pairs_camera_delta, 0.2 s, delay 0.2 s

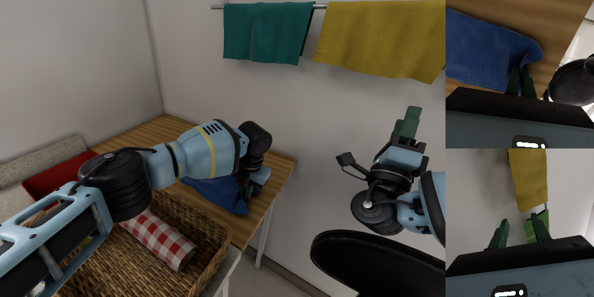R 386 -61 415, 44 -88 18, -35 -36 -86, 45. L 70 143 615, -3 81 59, 82 35 -44, 7. Base. Head 10 35. Camera 1393, 0 -82 -57

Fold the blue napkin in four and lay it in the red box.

R: position x=+0 y=+0 z=+0 | L: position x=-18 y=-50 z=-20 rotation rx=+0.5 ry=-0.4 rz=-0.3 grip=-5 | base forward=+0 left=+0 turn_left=+0.0 | head pan=-0.1 tilt=-0.2
